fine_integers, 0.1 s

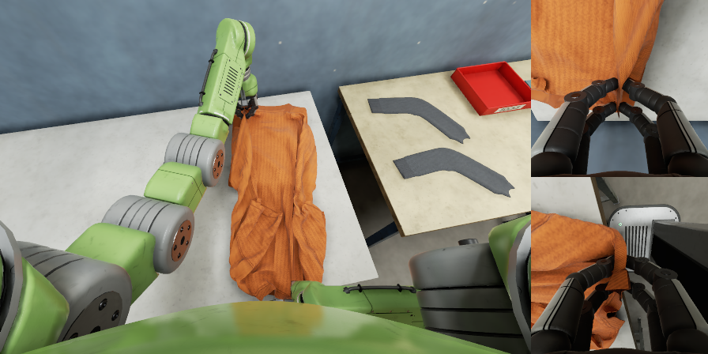R 102 -96 25, 8 0 -100, -100 0 -8, 0, tips 19 -6 148, 18 9 148, -18 9 149, -18 -7 148. L 652 69 154, 4 0 -100, -15 99 -1, 0, tips 19 8 148, 18 -8 149, -18 -10 148, -18 6 149. Base. Head 0 63. Camera 96 -1 773, 45 0 -89, 0 -100 0
10218,-9594,2464,-21764,21836,-931,0,1871,-575,14838,1842,924,14784,-1842,868,14863,-1842,-741,14834,65245,6886,15381,-2327,30941,-70,0,1869,798,14802,1842,-796,14869,-1842,-1017,14807,-1842,614,14861,0,0,0,-7,11007

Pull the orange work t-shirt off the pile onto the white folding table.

10196,-9617,2447,-21776,21838,-933,45,1871,825,13988,1842,-1127,13634,-1842,-1282,13613,-1842,1359,13584,65253,6894,15360,-2333,30953,-59,0,1867,-1262,13786,1842,2202,13168,-1842,1661,13332,-1842,-2251,13189,6,0,0,-7,10999
